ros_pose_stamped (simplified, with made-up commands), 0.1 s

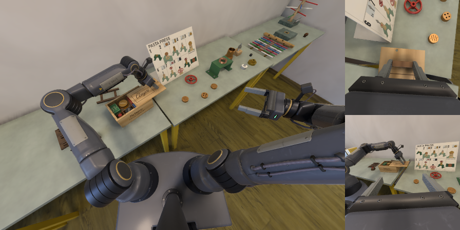R 311 -332 274, 57 80 -21, 80 -59 -6, 110. L 602 65 100, 29 -39 -87, -80 -59 0, 55. Base. Camera 40 -7 650, 50 -5 -86, -9 -100 0
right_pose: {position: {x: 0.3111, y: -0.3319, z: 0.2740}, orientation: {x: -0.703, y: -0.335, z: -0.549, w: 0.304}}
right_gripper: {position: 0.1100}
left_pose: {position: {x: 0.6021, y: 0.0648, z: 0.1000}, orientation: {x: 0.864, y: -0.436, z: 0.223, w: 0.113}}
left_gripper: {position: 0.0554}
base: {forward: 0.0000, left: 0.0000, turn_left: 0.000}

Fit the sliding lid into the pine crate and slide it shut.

right_pose: {position: {x: 0.3109, y: -0.3319, z: 0.2741}, orientation: {x: -0.703, y: -0.335, z: -0.549, w: 0.304}}
left_pose: {position: {x: 0.5788, y: 0.0957, z: 0.1003}, orientation: {x: 0.864, y: -0.438, z: 0.221, w: 0.114}}
left_gripper: {position: 0.0452}
base: {forward: -0.0001, left: 0.0001, turn_left: 0.000}
